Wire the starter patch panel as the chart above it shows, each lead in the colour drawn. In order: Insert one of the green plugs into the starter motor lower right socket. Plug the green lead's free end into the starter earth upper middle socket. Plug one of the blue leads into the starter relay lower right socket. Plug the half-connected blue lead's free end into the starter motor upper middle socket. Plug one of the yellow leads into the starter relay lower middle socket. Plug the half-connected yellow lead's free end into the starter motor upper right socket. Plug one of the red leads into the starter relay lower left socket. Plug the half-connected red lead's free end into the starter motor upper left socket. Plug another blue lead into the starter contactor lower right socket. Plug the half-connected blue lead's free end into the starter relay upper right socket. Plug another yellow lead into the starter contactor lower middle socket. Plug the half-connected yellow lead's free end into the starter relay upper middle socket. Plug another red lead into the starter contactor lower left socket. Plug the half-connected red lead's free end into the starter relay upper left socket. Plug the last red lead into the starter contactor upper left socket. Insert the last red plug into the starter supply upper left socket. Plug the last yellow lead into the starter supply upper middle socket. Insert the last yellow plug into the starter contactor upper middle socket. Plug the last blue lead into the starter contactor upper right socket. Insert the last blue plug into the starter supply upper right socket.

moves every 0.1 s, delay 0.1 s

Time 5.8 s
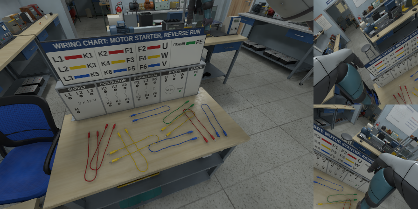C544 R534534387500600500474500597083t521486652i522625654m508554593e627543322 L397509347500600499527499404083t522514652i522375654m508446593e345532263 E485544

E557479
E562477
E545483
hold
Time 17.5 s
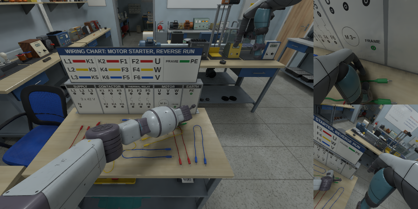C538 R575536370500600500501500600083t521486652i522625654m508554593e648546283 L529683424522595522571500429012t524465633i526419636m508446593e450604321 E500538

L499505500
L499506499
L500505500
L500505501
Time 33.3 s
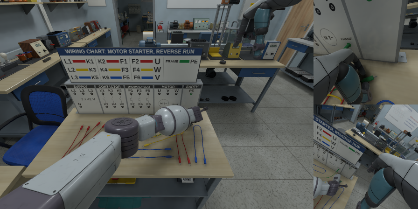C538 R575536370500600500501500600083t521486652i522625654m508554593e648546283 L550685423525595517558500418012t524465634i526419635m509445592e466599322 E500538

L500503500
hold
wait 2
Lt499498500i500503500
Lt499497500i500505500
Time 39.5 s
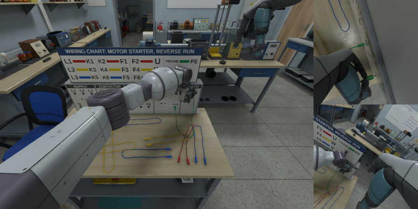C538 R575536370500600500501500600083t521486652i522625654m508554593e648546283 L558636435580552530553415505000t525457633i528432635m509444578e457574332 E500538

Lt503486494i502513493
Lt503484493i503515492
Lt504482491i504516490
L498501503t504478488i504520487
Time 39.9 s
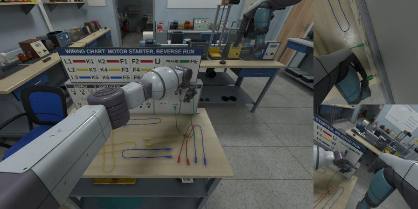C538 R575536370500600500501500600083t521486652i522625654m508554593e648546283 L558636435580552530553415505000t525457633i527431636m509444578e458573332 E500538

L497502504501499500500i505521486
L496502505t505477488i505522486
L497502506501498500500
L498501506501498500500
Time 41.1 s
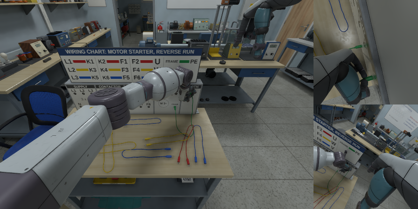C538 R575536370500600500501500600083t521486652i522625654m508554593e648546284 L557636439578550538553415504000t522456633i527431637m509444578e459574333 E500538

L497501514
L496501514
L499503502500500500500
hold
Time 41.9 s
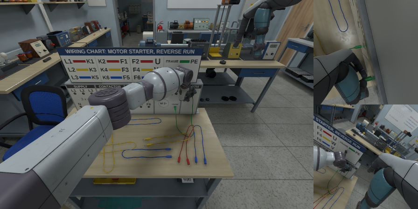C538 R575536370500600500501500600083t521486652i522625654m508554593e648546283 L557636439578550538553415504000t519455633i527431637m509444578e459574332 E500538

L498502502
L498501501
L498501500
L498501499
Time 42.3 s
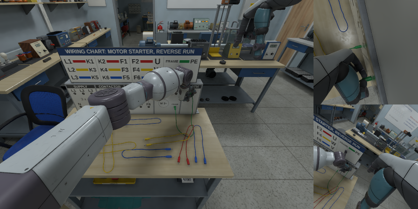C538 R575536370500600500501500600083t521486652i522625654m508554593e648546283 L557636439578550538553415504000t520455633i527431637m509444578e458574332 E500538

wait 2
L498501500t505484492i504518489
L498501501t502494498i501506497
L498501500t500501500i500499500
L496500498
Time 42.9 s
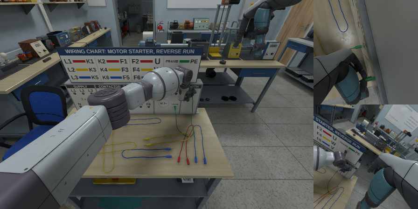C538 R575536370500600500501500600083t521486652i522625654m508554593e648546283 L557636439578550538553415504000t520456633i527431637m509444578e458574332 E500538

L490497490t500501500i500499500
L481495483i500499500
L462498480500500501500t501502499i500496499m500500501e443500502
L445503482500500503500t502506500i499492499m500501507e436500499
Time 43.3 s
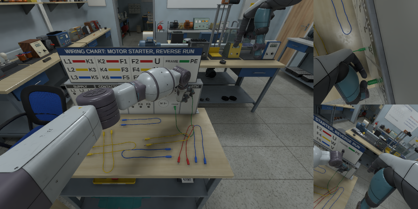C538 R575536370499600500501500600083t521486652i522625654m508554593e648546283 L548635433577551539554416504001t520458633i527429637m509444579e442574332 E500538

L435510489500500507500t503509500i499490499m500502509e443498497
L434515495499501512500t503507501i499492499m500502509e457496496
L435517499499501516500t502503500m500500507e468492497
L437518500499501519500m500500505e475490498
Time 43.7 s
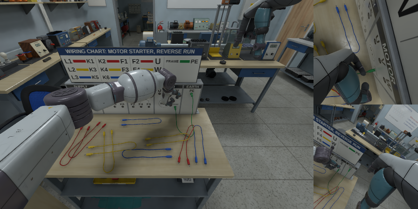C538 R575536370500600500501500600083t521486652i522625654m508554593e648546283 L521641430568562539566425504013t523466634i526419635m509446589e423573331 E500538

L437517501500501520500t501499500e480489498
L437517500500500520500m500500502e482490498
L435517500500500520500e483491497
L435518500500500521500e485493497
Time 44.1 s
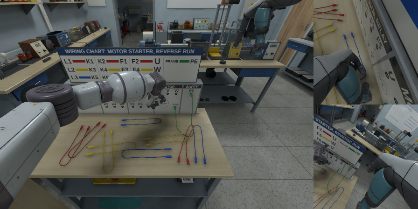C538 R575536370500600500501500600083t521486652i522625654m508554593e648546283 L493649430549579538584446503012t524465633i526419635m509446592e413569330 E500538

L437517500501500521500e486494497
L438518500501501521500e487496497
L438519500501501521500e488497497
L437518500501500520500e488498497
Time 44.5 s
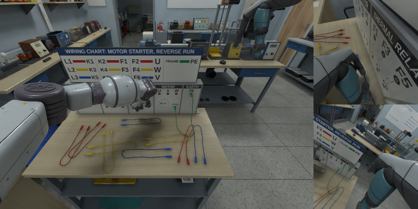C538 R575536370500600500501500600083t521486652i522625654m508554593e648546283 L466657430525589539596473501012t524465633i526419635m509446593e407567328 E500538

L437519500501500519500e489502496
L439523501501501518500e490506496
L449532503501501513500e496513496
L463540504501500508500e503520497
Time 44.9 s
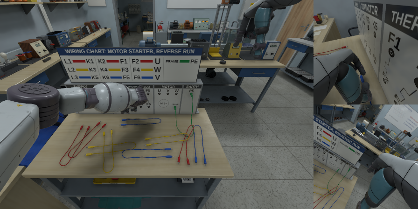C538 R575536370500600500501500600083t521486652i522625654m508554593e648546283 L440668430504592540600496500012t524465633i526419635m509446593e403569327 E500538

L480535505501500505500
L494528503
L500516502
hold
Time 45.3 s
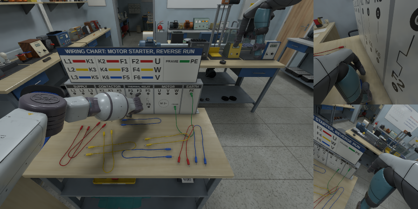C538 R575536370500600500501500600083t521486652i522625654m508554593e648546283 L434679431500592540600500500012t524465633i526419635m509446593e406577326 E500538

hold
hold
hold
hold
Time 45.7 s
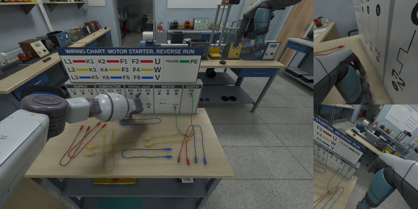C538 R575536370500600500501500600083t521486652i522625654m508554593e648546283 L434679432500591540600500500012t524465633i526419635m509446593e406577326 E500538

L501500500
L501500500
L501500500
hold
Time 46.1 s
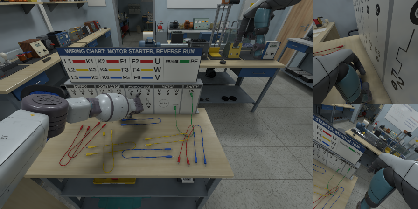C538 R575536370500600500501500600083t521486652i522625654m508554593e648546283 L435679432500591540600500500012t524465633i526419635m509446593e407577326 E500538

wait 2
L500501501t500497500i500504500
L500503502t500496500i500505500
L500505502t500496500i501505500
L500506502i501505500
L500505501t500498500i501505500
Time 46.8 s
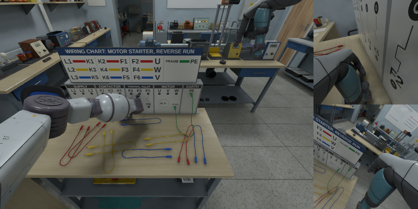C538 R575536370500600500501500600083t521486652i522625654m508554593e648546283 L435681432500591540600500500006t524461634i526424635m509446593e408578326 E500538

L500505501t500498500i500505500
L499505501t500497500i500505500
L499506500t500496500i500505500
L500505500t500496500i501505500
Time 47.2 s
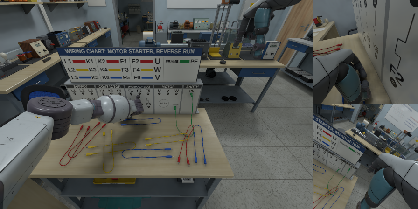C538 R575536370500600500501500600083t521486652i522625654m508554593e648546283 L435683433500592540600500500000t524459634i527430636m509446593e409580326 E500538

L501505500t500496500i501505500
L501505500t500495500
L500506500t500495500
L500500500t500496500
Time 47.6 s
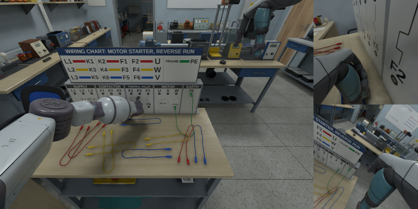C538 R575536370500600500501500600083t521486652i522625654m508554593e648546283 L435685433500591540600500500000t524453633i528435636m509446593e410581326 E500538

Lt500496500
Lt500499499i500502499
Lt500499498i500504498m500500497
Lm500500496
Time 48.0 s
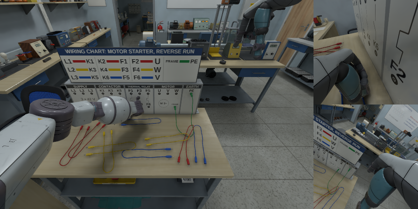C538 R575536370500600500501500600083t521486652i522625654m508554593e648546283 L435685433500591540600500500000t524451634i528435636m509446593e410581326 E500538

hold
Lt501497499m500500496
L500500497t501491496i502508495
L500500493501500499500t502486493i503513492m500500496
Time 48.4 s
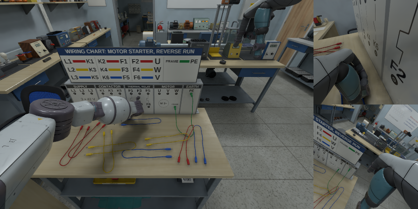C538 R575536370500600500501500600083t521486652i522625654m508554593e648546283 L435685433500591540600500500000t524452633i528436635m509446588e410581326 E500538

L500500489t502483491i503515490m500500496
L499500484m500500496
L499500480i504516489m500500496
L500500477m500500497e484494496
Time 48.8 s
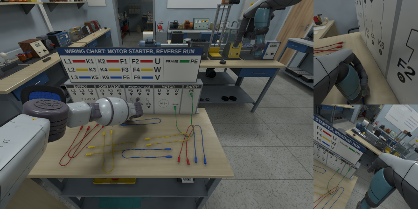C538 R575536370500600500501500600083t521486652i522625654m508554593e648546283 L435685427500591541600500500000t524451633i528436635m509446583e403580324 E500538

L500500476m500499497
L500500475t503483491
L500500475m500499498
L500500475
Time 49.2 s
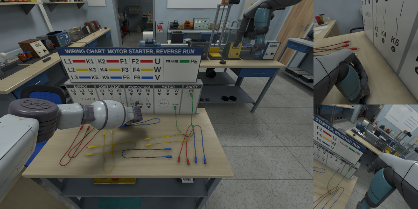C538 R575536370500600500501500600083t521486652i522625654m508554593e648546283 L435685418500591542600500500000t524451633i528437635m509445580e398579322 E500538

L500500476e482507490
L500500476e481513487
L500495481e482513487
L499485490e486504491
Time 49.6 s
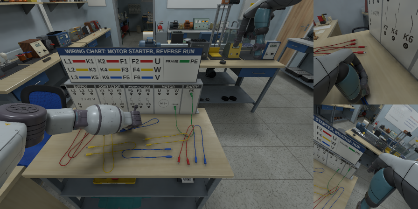C538 R575536370500600500501500600083t521486652i522625654m508554593e648546283 L435685407500591541600500500000t524451633i528437635m509444579e390581318 E500538

L500480497
L500479501
L501483502
L500488502t502492495i502506496m500499498
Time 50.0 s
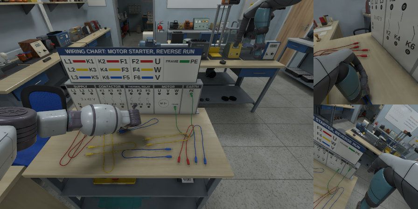C538 R575536370500600500501500600083t521486652i522625654m508554593e648546283 L435676405501591541600500500000t524451633i528437635m509444578e385580316 E500538

L500493501t501495497i501503498m500499497
Lt501498498i501500499m500499497
Lt500500499i499498500m500499498
Lt500501499m500501503
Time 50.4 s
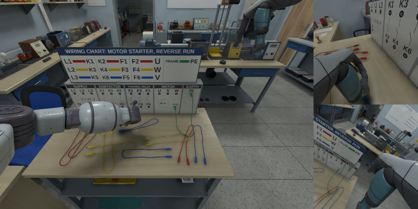C538 R575536370500600500501500600083t521486652i522625654m508554593e648546283 L435674405500591541600500500000t524451633i529435635m509443576e384579316 E500538

Lm500502506
Lm500502507
L499500500t501495498i501504498m500501506
Lt502489495i502510494
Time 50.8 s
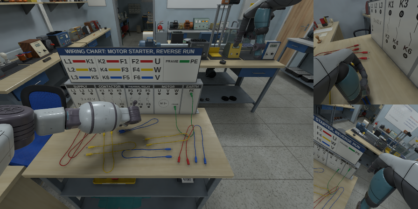C538 R575536370500600500501500600083t521486652i522625654m508554593e648546283 L435674405500591541600500500000t524452632i528434635m509445581e384579316 E500538

L499500500t503485492i503514491m500500499
Lt502491495i501509494m500500496
Lt501496497i500504497
Lt501501500i500499500m500500497
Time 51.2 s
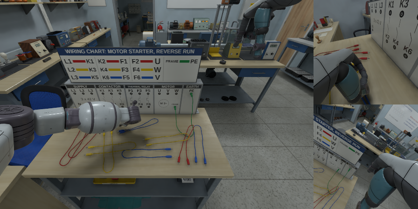C538 R575536370500600500501500600083t521486652i522625654m508554593e648546283 L435674406500591541600500500000t524449631i531437634m509445581e384579316 E500538

R497502501t500502501i499497501 L499498497t500503500i497497501m500500498
R490510502t500505501i499494500 L496494489500501500500t500507501i498493501m500500503e490493496
R479520504t500509501i500491500 L491489478500503500500t499513502i498486502m500500507e478488490
R467530507t500511501i500491499 L483484467500509500500t500515501i498483501m500503510e461483479
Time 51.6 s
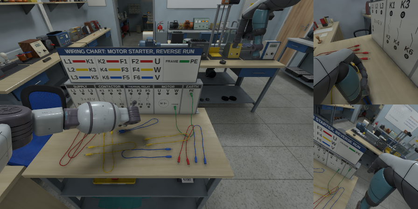C538 R572539371500600500500500600077t521489652i521619656m508554593e647547285 L433672402501591541600500499000t524454632i529431635m509445581e379576313 E500538

R459537509500499501500t500512501 L475482462500516500500t500511501i498487501m500501509e448480467
R453542510500498502500i500495499 L467482466500523500500i498494500m499499507e441476456
R452543511500498503500t500504498i500493500 L463486471500528500500t500501501i499499500e440476448
R453545511500497503500t500506499i500490496 L459490477500529500500t500499500e442477442
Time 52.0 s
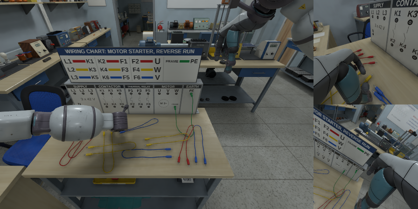C538 R555555375498600500499500600060t522502654i522611654m508554593e640554293 L423665388511591540596500473015t524467633i526416636m509446591e357567297 E500538

R454546511500497503500t500508500i501489491 L456493481500529500500i500501500m500500501e447479438
R454545512500497504500t500509498i502490485 L454493486500530499500e453480436
R454544511500497504500t501510493i503491485 L453494487500530499500i500501500e459482436
R454545511500497504500t501511485i502491490 L452495488501530499500e467485440
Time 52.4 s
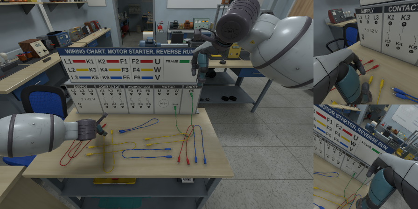C538 R535574380493600499495501600043t522511652i523596642m508554593e631564301 L406662381526591532577500436014t524466633i526417636m508446593e337559272 E500538

R454543511501497504500t502510482i502491495 L453495489501529499500t501499500i500501499e474485446
R457541510501497504500t501508487i501490499 L456495490500527499500i499501500
R461538509500497504500t501508494i501495500 L460496491500525499500
R471529508500498503500t500509498i500496500 L469496494501519499500
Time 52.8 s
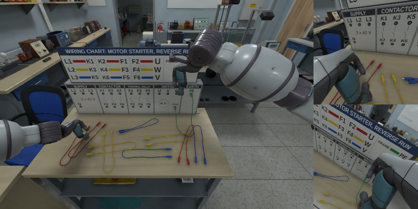C538 R518589384489599499491500600026t524523635i525586635m508554593e624572307 L390660376536591520550500413013t524466633i526418635m508446593e331554257 E500538

R482518505500499502500t500509499i500498500 L480497497501512499500
R489511503 L488498498500507500500
R491510502501499501500t500502500 L489498497500506500500
R490510502501499501500t500501500 L488499497500506500500
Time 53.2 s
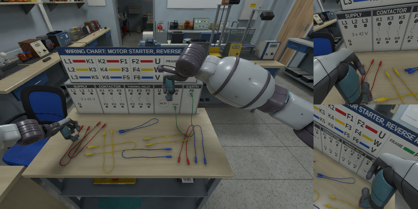C538 R509599386486599498489501599014t524533633i526582635m508554593e618577310 L381659373540591513531500405013t524465633i526418636m508446593e328551251 E500538

R489510502500499501500t500501500 L488499498500506500500
R489510503500499501500t500500499i500497499m500500499 L489500498500507500500
R489511503500499501500t500499500i500499500m500501500 L489500497500507500500e502488506
R488512503500499502500t500501500i500501500 L488498498500506500500e501492502
